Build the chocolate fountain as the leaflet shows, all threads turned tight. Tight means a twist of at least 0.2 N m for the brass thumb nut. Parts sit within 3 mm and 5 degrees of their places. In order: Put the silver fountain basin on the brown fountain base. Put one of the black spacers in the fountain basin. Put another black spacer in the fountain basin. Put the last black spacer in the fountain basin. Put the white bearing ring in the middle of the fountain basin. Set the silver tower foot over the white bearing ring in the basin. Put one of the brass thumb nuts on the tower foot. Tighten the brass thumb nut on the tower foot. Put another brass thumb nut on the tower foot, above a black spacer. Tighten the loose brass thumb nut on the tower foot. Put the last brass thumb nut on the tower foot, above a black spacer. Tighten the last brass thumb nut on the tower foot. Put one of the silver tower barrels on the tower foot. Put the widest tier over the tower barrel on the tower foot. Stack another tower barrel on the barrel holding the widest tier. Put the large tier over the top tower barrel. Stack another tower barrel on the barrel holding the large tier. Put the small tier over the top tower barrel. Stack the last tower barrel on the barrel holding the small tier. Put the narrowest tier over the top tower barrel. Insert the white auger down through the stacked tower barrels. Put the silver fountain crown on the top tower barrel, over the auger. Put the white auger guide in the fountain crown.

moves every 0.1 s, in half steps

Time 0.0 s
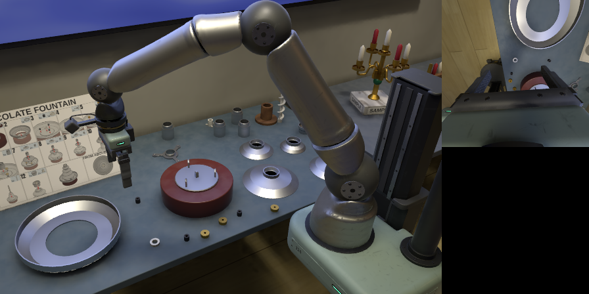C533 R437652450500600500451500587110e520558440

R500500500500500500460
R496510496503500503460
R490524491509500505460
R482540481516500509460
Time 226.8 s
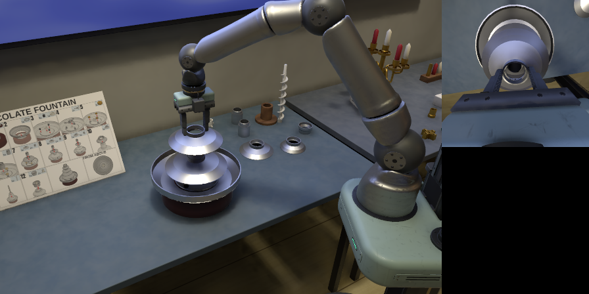C533 R481660512500600499592500539057e558562484

R500530500
R500532500
R500530500
R500526500
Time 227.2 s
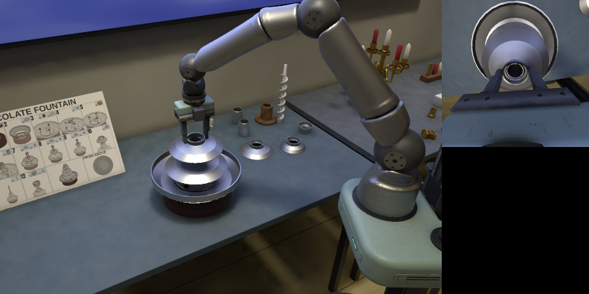C533 R481667512500600499592500539057e556564485

R500522500
R500512500
hold
hold
R500502500500500500517
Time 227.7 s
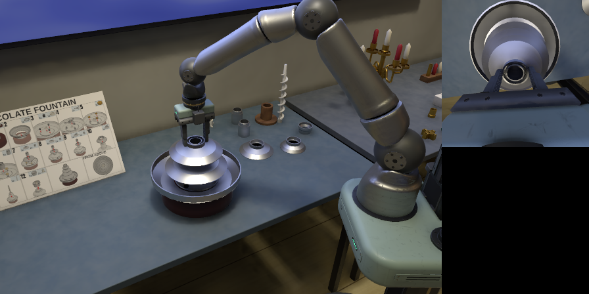C533 R481669512500600499592500539057e554565485

hold
hold
hold
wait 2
R500480500
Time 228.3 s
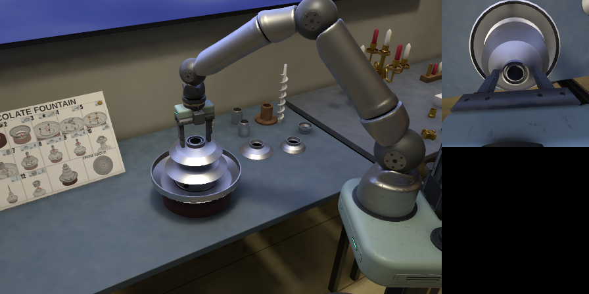C533 R481669512500600499592500539074e554566486

R501460504502500500500
R509452528504500501500
R517458556505498503500
R525480580507498504500
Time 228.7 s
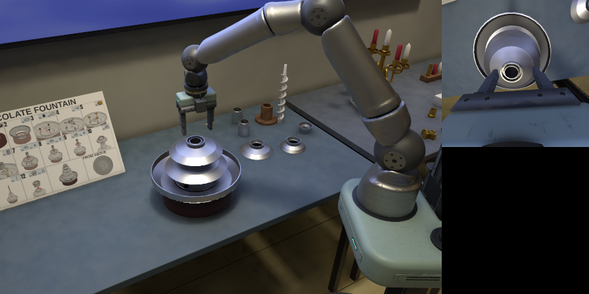C533 R483660519499600502592500539074e559562485

R529504591509500504500e514504531
R528520597509500504500e511508537
R530526598509498504500e507512536
R528530595511498504500e505516536
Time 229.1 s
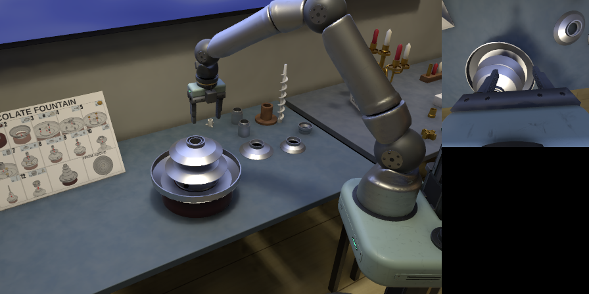C533 R489663540496600509592500540074e561564493

R528532595511498504500
R530532596511500504500
R530532596509500504500
R528532593509498504500
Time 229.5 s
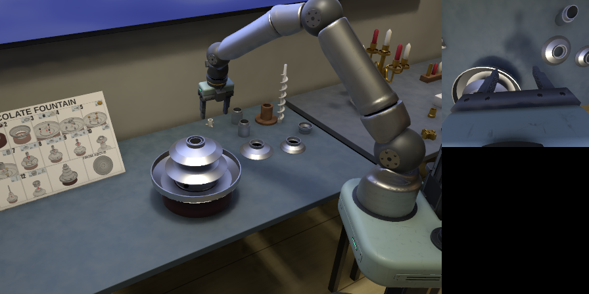C533 R496670561493598517591499541074e562569501

R528532593511498506500
R528532595511500506500
R530532596511500504500
R528532595511498504500
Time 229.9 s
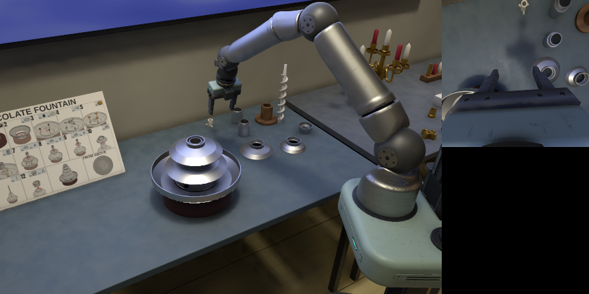C533 R502677582489596524591500542074e563576511

R528532593509498506500
R528532593509498506500
R528532595511498504500
R528532595511500504500
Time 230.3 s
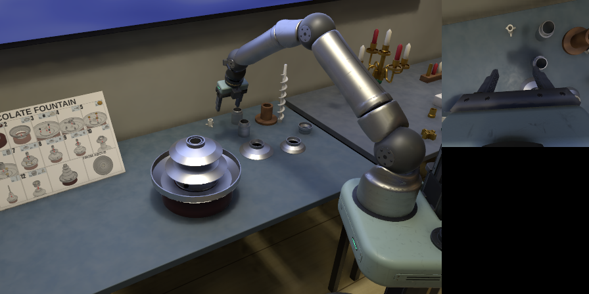C533 R508685603486594531590500543074e565586522

R528532593511500504500
R530532594511498506500
R528532593511498506500
R527534591509500504500
